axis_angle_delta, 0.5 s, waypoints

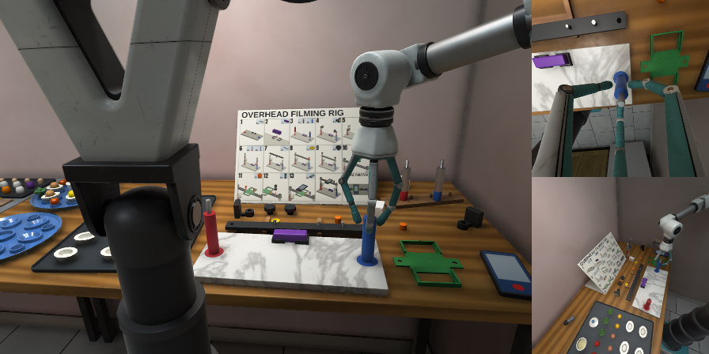R 272 -329 909, 0 0 -100, -60 -80 0, 35, tips 0 -24 199, 21 12 199, -21 12 199. Base. Camera -368 -224 1253, 92 15 -35, 14 -99 -5

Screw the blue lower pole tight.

position: 0.0 0.0 0.0; rotation: 0.00 0.00 1.00 66.4; thumb: 0.0 0.0 0.0; index: 0.0 0.0 0.0; middle: 0.0 0.0 0.0
base: 0.0 0.0 0.0
